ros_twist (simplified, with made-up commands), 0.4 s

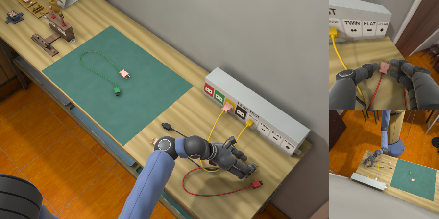R 487 -818 50, 7 -78 -62, -94 -27 23, 29, tips 0 -27 176, 15 25 178, -15 25 178. Base. Camera -94 -513 1261, 56 0 -83, 0 -100 0

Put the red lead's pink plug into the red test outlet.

twist: {linear: {x: -0.006, y: -0.023, z: -0.054}, angular: {x: 0.00, y: 0.00, z: 0.01}}
gripper: {position: 0.029}
thumb: {thumb_x: 0.000, thumb_y: 0.000, thumb_z: 0.000}
index: {index_x: 0.000, index_y: 0.000, index_z: 0.000}
middle: {middle_x: 0.000, middle_y: 0.000, middle_z: 0.000}
cmd_vel: {linear: {x: 0.000, y: 0.000}, angular: {z: 0.000}}
